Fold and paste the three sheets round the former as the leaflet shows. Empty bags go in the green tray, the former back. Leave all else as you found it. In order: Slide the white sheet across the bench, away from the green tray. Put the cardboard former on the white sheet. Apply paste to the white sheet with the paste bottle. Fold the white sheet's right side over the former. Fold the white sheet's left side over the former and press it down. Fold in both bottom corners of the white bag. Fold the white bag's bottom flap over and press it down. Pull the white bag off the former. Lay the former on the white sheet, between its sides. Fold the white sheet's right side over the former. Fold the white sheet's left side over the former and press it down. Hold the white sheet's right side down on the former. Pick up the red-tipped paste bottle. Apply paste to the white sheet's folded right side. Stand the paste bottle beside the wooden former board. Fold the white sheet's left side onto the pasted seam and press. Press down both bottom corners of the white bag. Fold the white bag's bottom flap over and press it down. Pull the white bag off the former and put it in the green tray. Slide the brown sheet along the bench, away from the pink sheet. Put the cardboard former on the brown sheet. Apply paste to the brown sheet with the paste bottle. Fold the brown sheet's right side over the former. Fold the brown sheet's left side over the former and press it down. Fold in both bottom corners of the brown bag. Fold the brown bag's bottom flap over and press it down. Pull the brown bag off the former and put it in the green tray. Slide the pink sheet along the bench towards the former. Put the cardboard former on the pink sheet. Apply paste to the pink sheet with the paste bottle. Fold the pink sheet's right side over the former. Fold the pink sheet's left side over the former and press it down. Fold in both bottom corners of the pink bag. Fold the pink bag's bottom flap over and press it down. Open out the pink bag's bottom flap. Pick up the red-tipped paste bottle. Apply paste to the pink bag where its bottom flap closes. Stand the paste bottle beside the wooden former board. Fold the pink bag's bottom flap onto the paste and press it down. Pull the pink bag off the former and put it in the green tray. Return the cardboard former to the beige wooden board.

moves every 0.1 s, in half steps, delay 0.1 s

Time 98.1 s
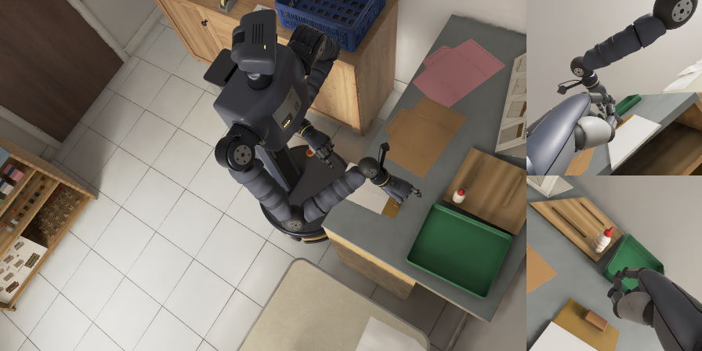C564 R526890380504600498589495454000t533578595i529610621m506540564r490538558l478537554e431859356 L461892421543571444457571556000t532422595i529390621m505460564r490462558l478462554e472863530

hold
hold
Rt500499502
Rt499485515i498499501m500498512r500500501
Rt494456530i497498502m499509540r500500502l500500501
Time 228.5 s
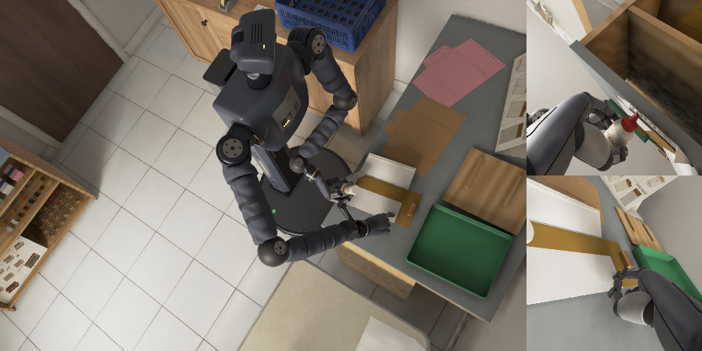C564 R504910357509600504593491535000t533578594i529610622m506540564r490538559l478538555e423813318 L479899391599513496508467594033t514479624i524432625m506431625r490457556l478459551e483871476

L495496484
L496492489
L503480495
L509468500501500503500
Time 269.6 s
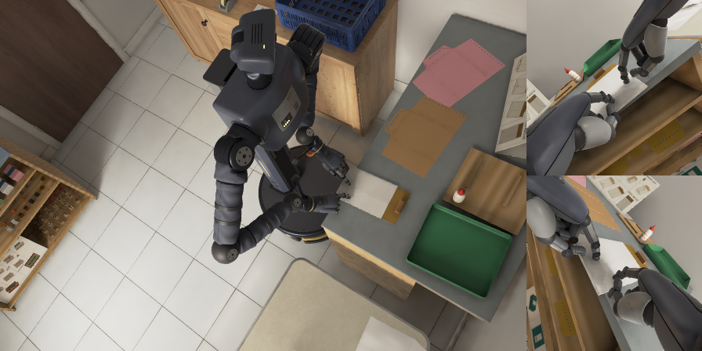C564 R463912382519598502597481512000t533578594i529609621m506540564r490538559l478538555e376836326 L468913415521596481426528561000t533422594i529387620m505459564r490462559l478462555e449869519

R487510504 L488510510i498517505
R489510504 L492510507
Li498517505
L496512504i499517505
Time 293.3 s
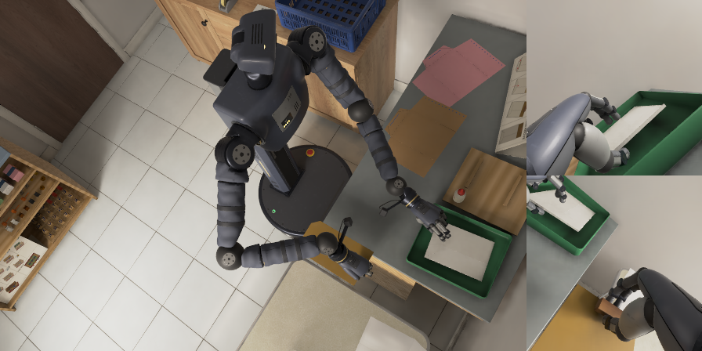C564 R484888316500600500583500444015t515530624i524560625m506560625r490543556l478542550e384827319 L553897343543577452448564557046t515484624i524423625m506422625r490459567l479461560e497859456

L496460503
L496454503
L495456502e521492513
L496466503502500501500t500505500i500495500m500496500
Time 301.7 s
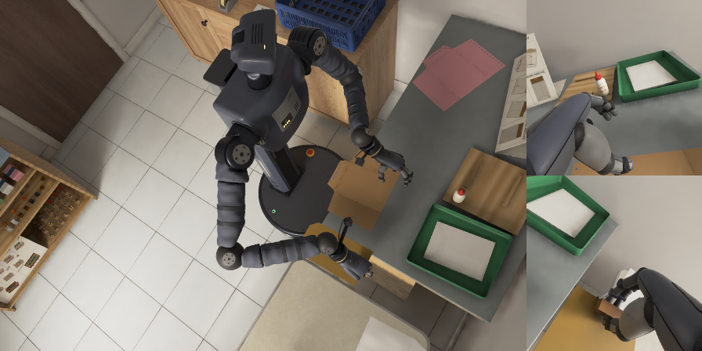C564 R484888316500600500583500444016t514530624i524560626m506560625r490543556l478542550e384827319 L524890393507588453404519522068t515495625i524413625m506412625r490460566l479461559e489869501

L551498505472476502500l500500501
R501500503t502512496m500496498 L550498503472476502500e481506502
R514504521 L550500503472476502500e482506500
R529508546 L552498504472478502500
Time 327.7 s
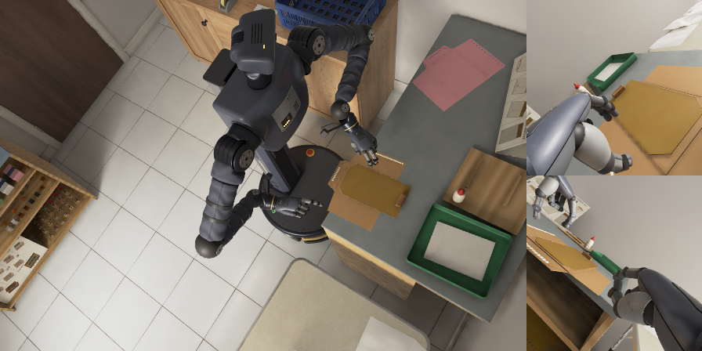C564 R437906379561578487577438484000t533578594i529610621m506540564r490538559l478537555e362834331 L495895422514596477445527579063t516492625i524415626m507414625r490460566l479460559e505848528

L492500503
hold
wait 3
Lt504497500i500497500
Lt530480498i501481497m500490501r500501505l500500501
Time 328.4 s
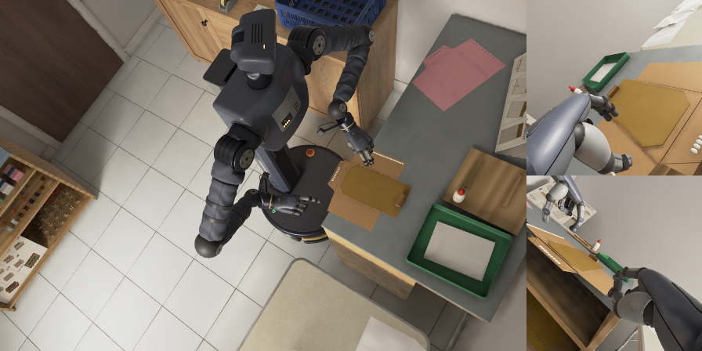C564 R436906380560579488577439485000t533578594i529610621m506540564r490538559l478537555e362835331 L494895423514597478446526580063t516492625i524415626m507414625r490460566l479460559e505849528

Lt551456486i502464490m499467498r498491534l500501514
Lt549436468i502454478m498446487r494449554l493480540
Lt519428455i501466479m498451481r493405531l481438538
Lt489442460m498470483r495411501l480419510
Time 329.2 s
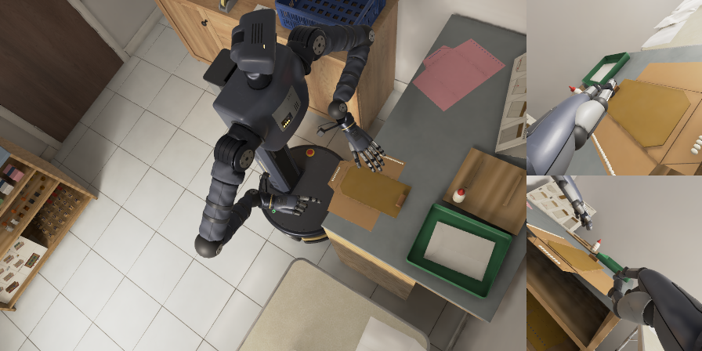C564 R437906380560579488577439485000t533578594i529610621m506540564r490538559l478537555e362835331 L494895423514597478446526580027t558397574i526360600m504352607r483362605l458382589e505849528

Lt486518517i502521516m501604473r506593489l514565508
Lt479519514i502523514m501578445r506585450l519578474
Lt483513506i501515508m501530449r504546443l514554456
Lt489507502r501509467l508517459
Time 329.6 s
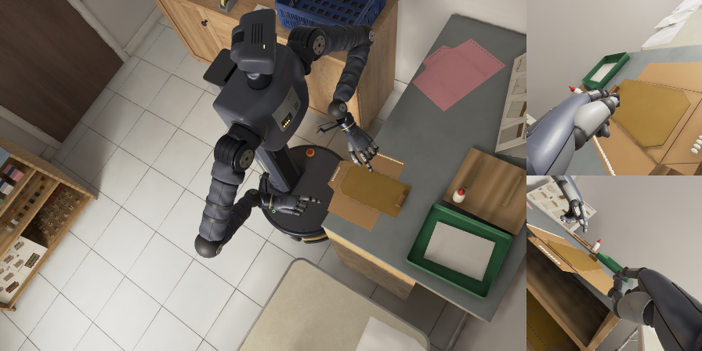C564 R436906380560579488577439485000t533578594i529610621m506540564r490538559l478537555e362835331 L494895423514597478446526580000t543414593i529381617m505458590r489455596l470446596e505849528

Lt496503500i500503502m500500493
Lt499502501m500499495r500499494l501499493
R502510505 L500514500t500502500
R504530515 L500536500r500500498
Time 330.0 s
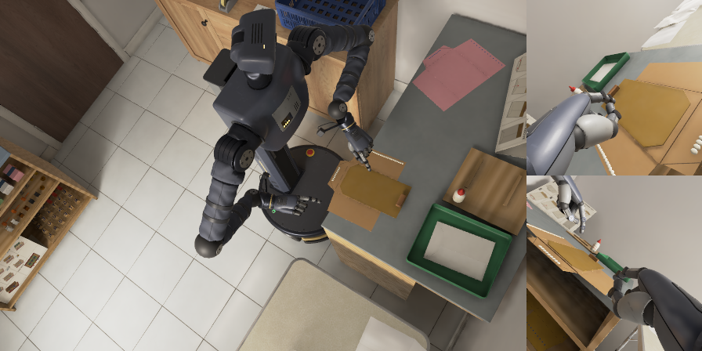C564 R436906380560579488577439485000t533578594i529610621m506540564r490538559l478537555e362835331 L494895423514597478446526580000t533421594i529389621m505461566r490464562l478463555e505849528

R506548519 L498554499r500499499
R508562515e525546521 L500562500e489514495
R510564507 L500558500e492512494
R518558496 L500544500
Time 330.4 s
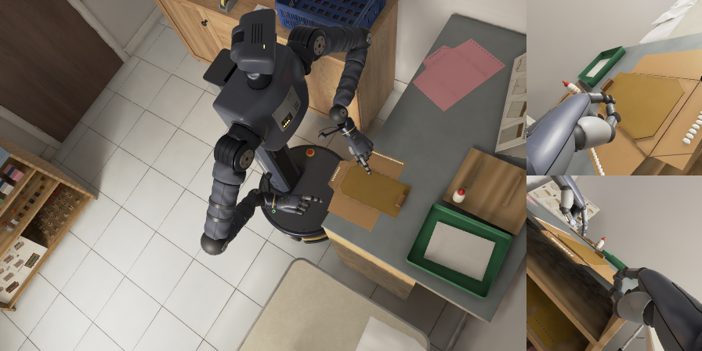C564 R438916384560579488577438485000t533578594i529610621m506540564r490538559l478537555e365843335 L494906422514597478446526580000t533422594i529390621m505460564r490462559l478462554e503851527

R526542488 L500530500
R531520487 L500520500
R529498488 L500510500
R521480488 L501506503
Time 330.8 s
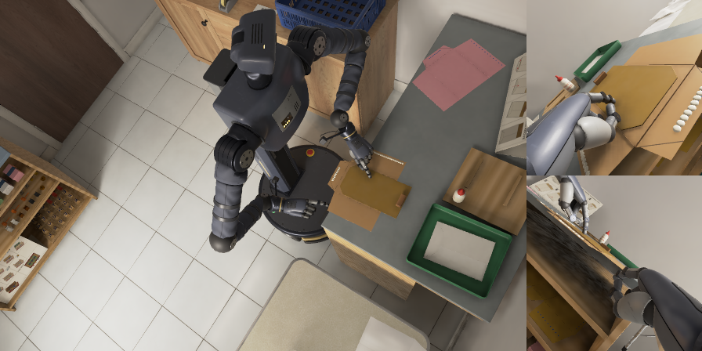C564 R443925382561579488577438485000t533578594i529610621m506540564r490538559l478537555e370848338 L494913422515596478446527580000t533422594i529388621m505460564r490462559l478462554e501853527

R515466492
R510458498
R509452504 Li499503501
R511450514502500501500i500502499
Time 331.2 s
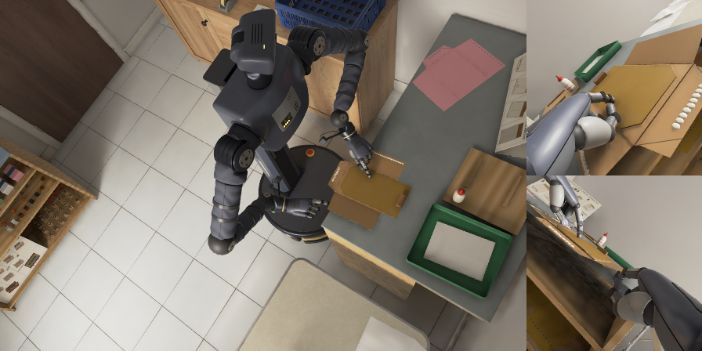C564 R447917380560579488578439485000t533578594i529609622m506540564r490538559l478537555e368844335 L494913422515596477446527580000t533422594i529387620m505460564r490462559l478462554e500853527

R515452523502498505500 Li499504501
R521452530503496513500e505490489 Li499506502
R529458532504496520500e514496489
R538468532504496527500e525506495 Li499506502
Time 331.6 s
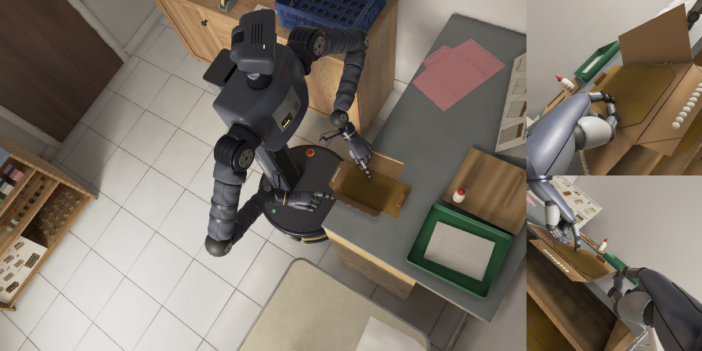C564 R450907386555583490582444486000t533578594i529610621m506540564r490538559l478537555e369842332 L494913422515596477446527580000t533422594i529388620m505460564r490462559l478462554e500853527

R545484531504494531500e538514496 Li499507502
R547498526506494532500e550520498
R544514520504494531500 Li499506503
R537526512504494529500 Li499507503
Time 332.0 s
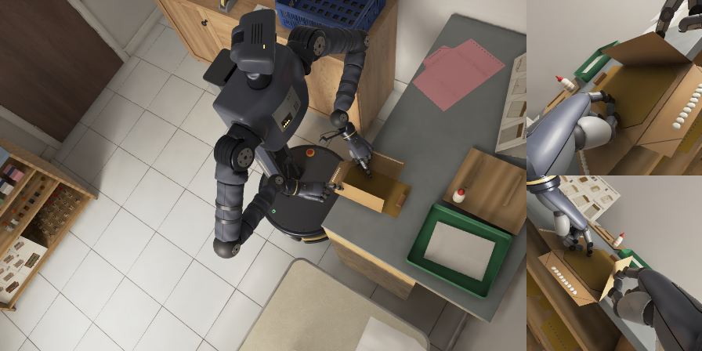C564 R458905392537593495592463487000t533578594i529610621m506540564r490538559l478537555e376844332 L494913422515596477446527580000t533422594i529389620m505460564r490462559l478462554e500853527

R526532506503496521500
R513530502503498513500
R504524500502498505500 Li499507503
R499516497
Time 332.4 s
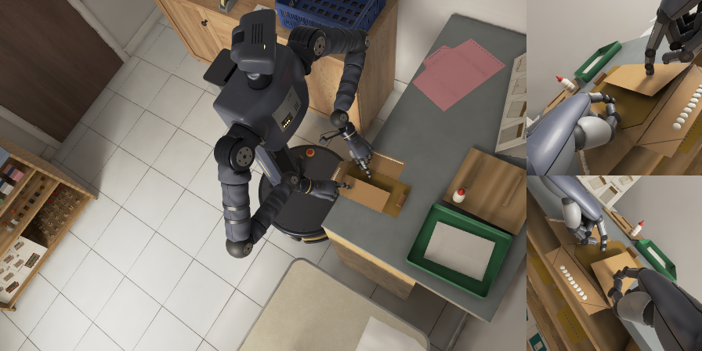C564 R463911394522598498597478490000t533578594i529610621m506540564r490538559l478537555e385848333 L494913422515596477446528580000t533422594i529389621m505460564r490462559l478462554e500853527

R497512496i500499501 Li499508503
Li499507502
hold
Ri499496502 Li500507502
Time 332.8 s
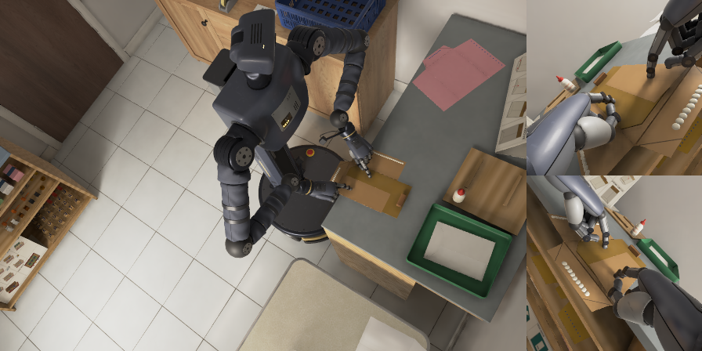C564 R463913394523597498597477490000t533578594i529613620m506540564r490538559l478537555e384848333 L494913422515596477446528580000t533422594i529389621m505460564r490462559l478462554e500853527

Ri499496502 Li500508502
Ri499495502 L500498504
Ri499496502 L499482506i499508503
L494474517498500499500i499507503
Ri499496501 L487474534490500493500i500499500
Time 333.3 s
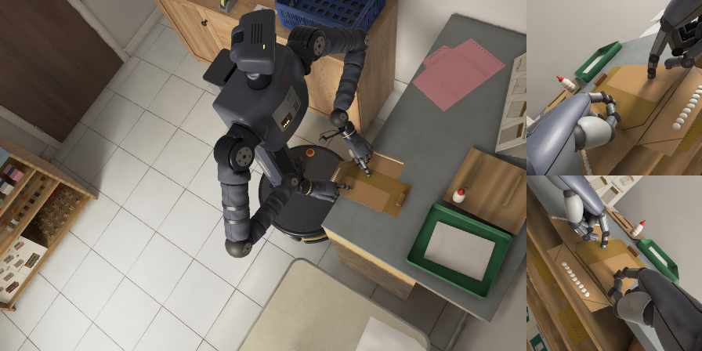C564 R463912394523597498597477490000t533578594i529612621m506540564r490538559l478537555e384848333 L494911423515596478446527580000t533422594i529395623m505460564r490462559l478462554e501852528

Ri499495501 L478488558483498489500i501495498e476470557
Ri499495501 L469502579477498484500i501494498e466464568
Ri499494502 L464514589474500480500e461464565
L461518592471500481500i500498499e465468552
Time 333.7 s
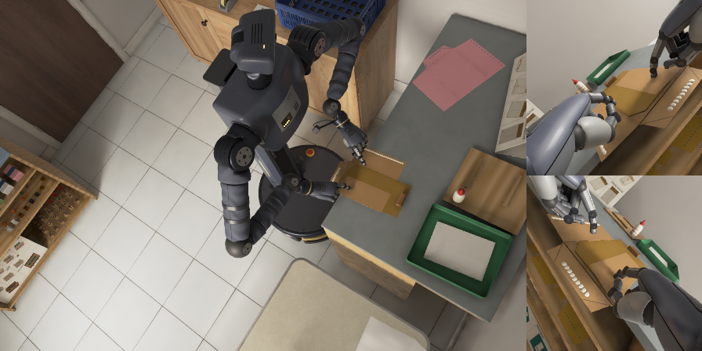C564 R464913394523597498597477490000t533578594i529612620m506540564r490538559l478537555e384848333 L490908435523591467448541575000t533422594i529392622m505460564r490462559l478462554e496846539

L464524585473500482500
L472532569478500487500
Ri500493503 L482544545485502490500
L495556520492502494500
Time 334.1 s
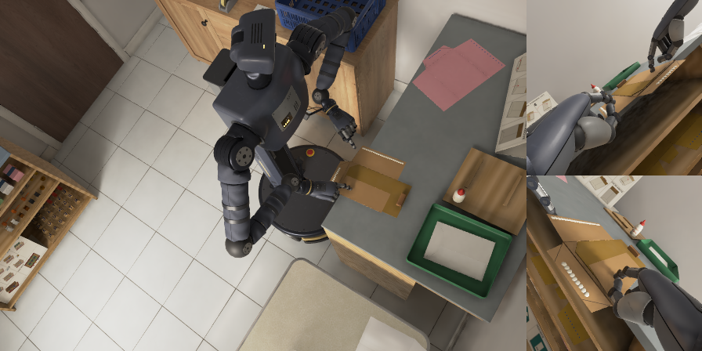C564 R464912394523597498597477490000t533578594i529611620m506540564r490538559l478537555e384848333 L482913452534580450455561566000t533422594i529391621m505460564r490462559l478462554e489842547

L507558499496500498500
Ri499493503 L521548486
L528530480
L530510477
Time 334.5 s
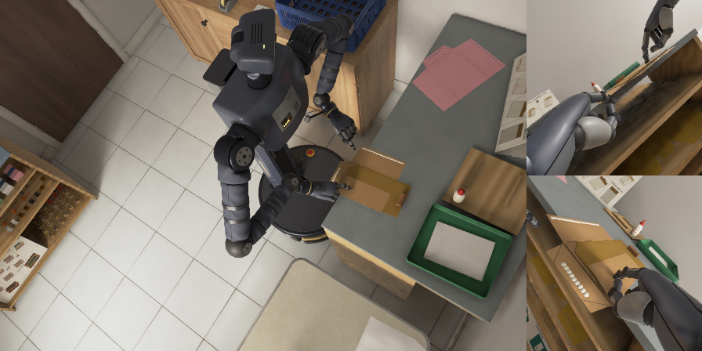C564 R464912394523597498597477490000t533578594i529611621m506540564r490538559l478537555e384848333 L483924453536576446457565563000t533422594i529390621m505460564r490462559l478462554e487848543

L525490481
L515472487
L508460493
L502454492
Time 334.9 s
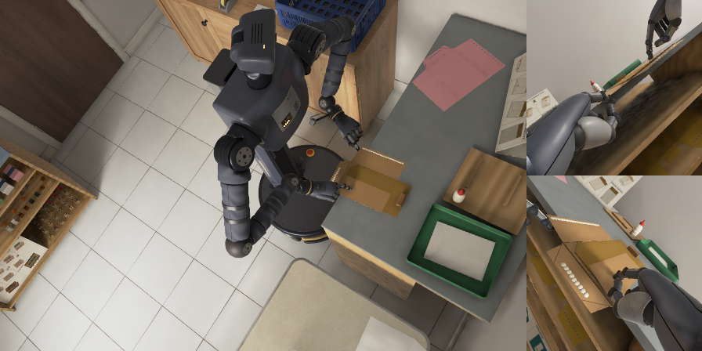C564 R464912394523597498597477490000t533578594i529610621m506540564r490538559l478537555e384848333 L488923449536576446457564563000t533422594i529390621m505460564r490462559l478462554e489848542

L496452487502500501500
L489452481504500502500i499500500
Ri499494502 L485452472508500506500
L482454464515500510500i500499500
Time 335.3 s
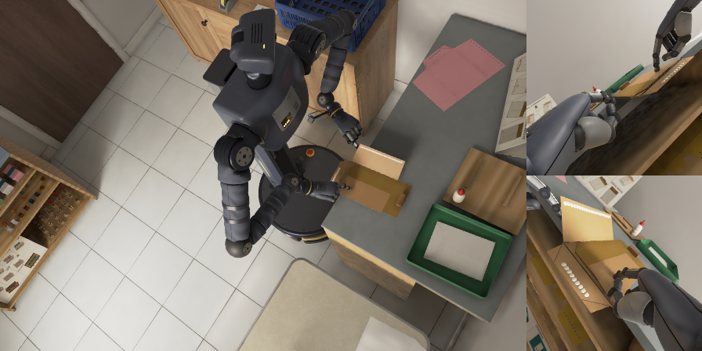C564 R464912394523597498597477490000t533578594i529611621m506540564r490538559l478537555e384848333 L487912447535578448457563564000t533422594i529391621m505460564r490462559l478462554e490843545

L482458455520500514500i500500501e507508490
Ri499493502 L487466446523500516500i500499500e507522477
L490476439525500517500e505534462
Ri499492502 L494486436525500517500e509544446
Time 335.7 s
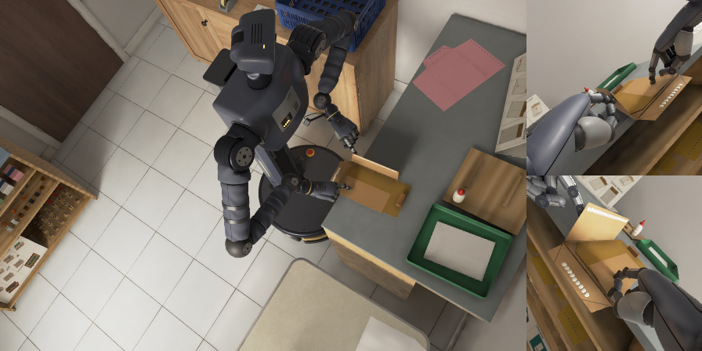C564 R464912394523597498597477490000t533578594i529611621m506540564r490538559l478537555e384848333 L483903436526589462450546573000t533422594i528391622m505460564r490462559l478462554e491848541

L494498436525500517500
L492512440523502516500
Ri499492503 L491524451519502512500
L494532463512500508500
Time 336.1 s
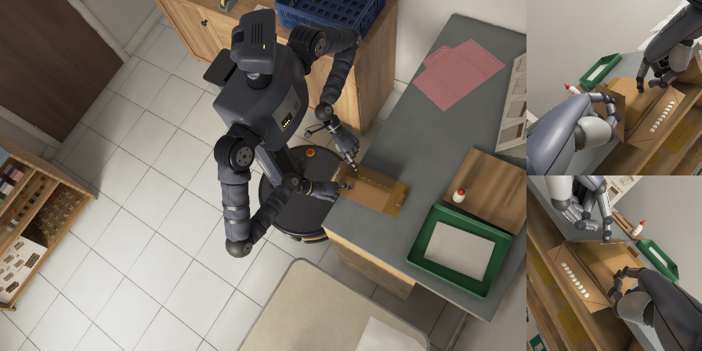C564 R464912394523597498597477490000t533578594i529610621m506540564r490538559l478537555e385848333 L482903424515596477446528579000t533422594i528390621m505460564r490462559l478462554e493856530

L496534478506500505500
L496532489
L499528497
L500520500
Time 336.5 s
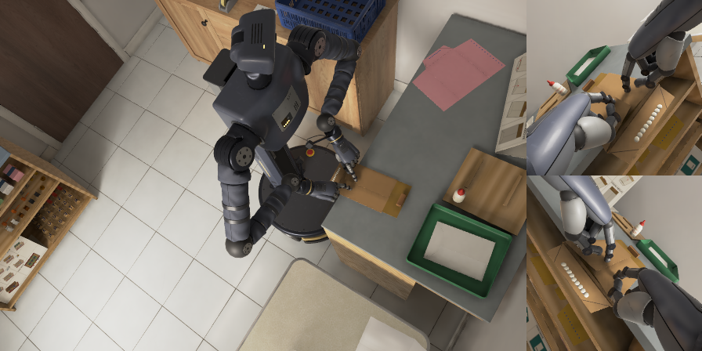C564 R464912394523597498597477490000t533578594i529610621m506540564r490538559l478537555e385848333 L480911419511598482445521581000t533422594i528390621m505460564r490462559l478462554e491861523

L501514503
Li501503501
hold
Ri499491503 Li501505502
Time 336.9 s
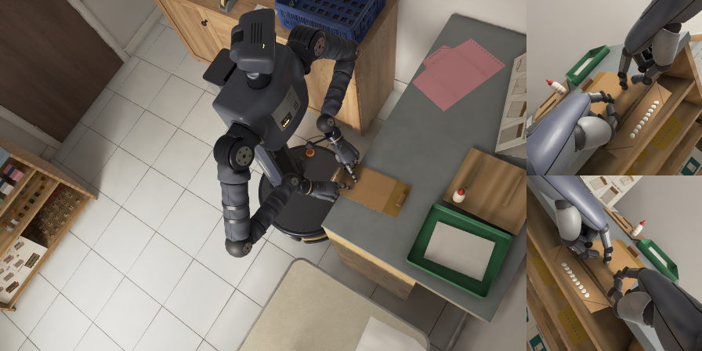C564 R464912394523597498597477490000t533578594i529610621m506540564r490538559l478537555e385848333 L480912419512597481446523581000t533422594i528387620m505460564r490462559l478462554e491861523

hold
R501504498 Li501505502
R509494500 Li500506502
R512480499 Li500506503
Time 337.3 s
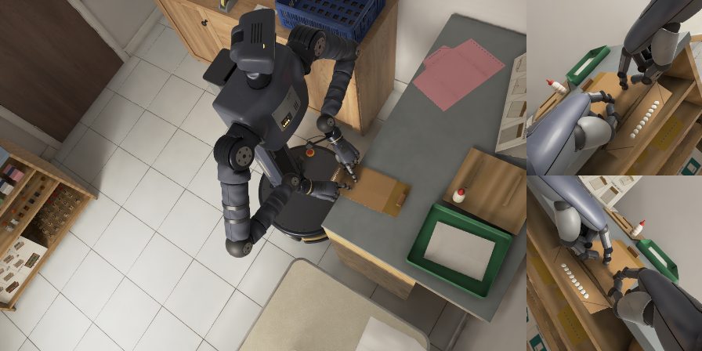C564 R464912394523597498597477490000t533578594i528608622m506540564r490538559l478537555e385848333 L480912419512597480445523581000t533422594i529388620m505460564r490462559l478462554e491861523

R507466499500500504500 Li500507503
R519468494499496502500i501503499e521486486
R545486487499490502500i501507498e538486483
R571500480500486500500i501507498e550486485 Li500507503
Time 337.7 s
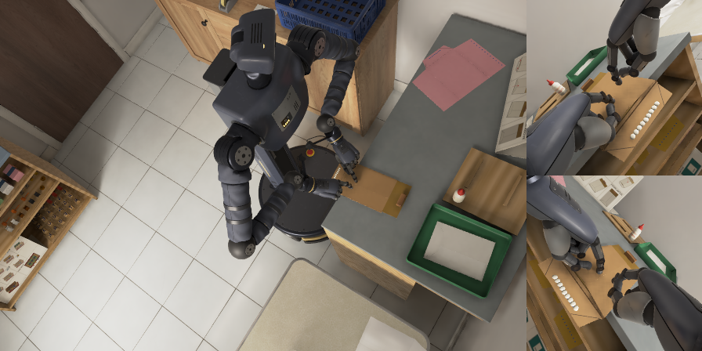C564 R468906393521598498597479492000t533578594i528604623m506540564r490538559l478537555e388846331 L480912419512597480445523580000t533422594i529388621m505460564r490462559l478462554e491861523

R585504478502484501500e557484484
R581506478502484501500i500502499e555484488 Li500507503
R566510480500486500500e547488492 Li501506502
R543516486500490500500
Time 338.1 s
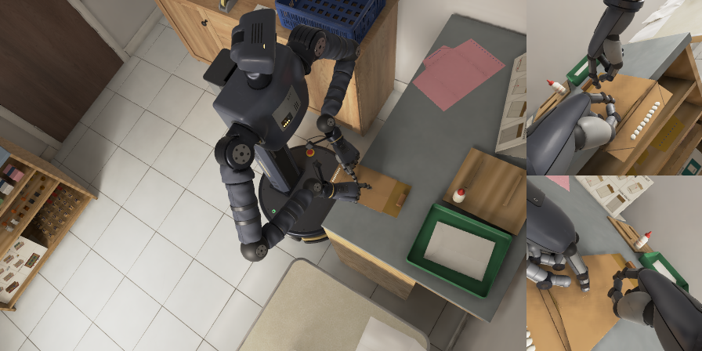C564 R485907389521598501598479504000t533578594i529609621m506540564r490538559l478537555e400843328 L480912419512597480445524580000t533422594i529389621m505460564r490462559l478462554e490861523

R517522493
R500526496 Li500507502
R495524497
R497518496 Li500508502
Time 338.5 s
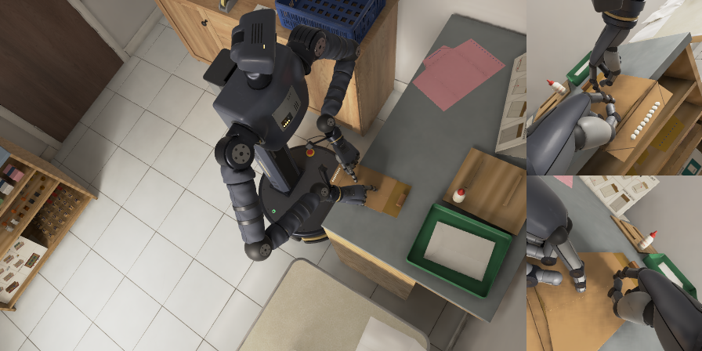C564 R489912388521598502597479507000t533578594i529612620m506540564r490538559l478537555e403844328 L480912419512597480445523580000t533422594i529389621m505460564r490462559l478462554e491861523

R500514496 L503510499
R505512494 L505510498i500509503
R508512493i500496502 L508510497
R512510490 L512512495i500509503
